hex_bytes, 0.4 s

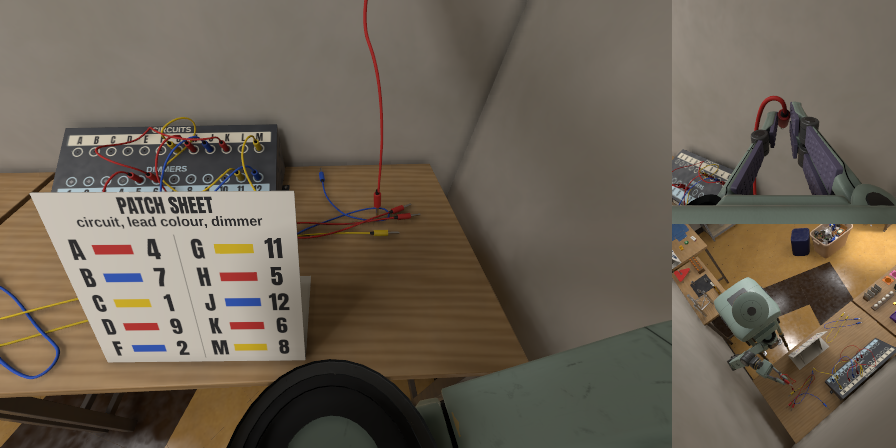R 92 -158 437, -39 -6 92, 92 -6 38, 15. Base. Head -2 47. Camera 1312, 0 73 68, 100 0 0

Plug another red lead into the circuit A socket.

49C84370D42D73A9B0FFF800800800800800
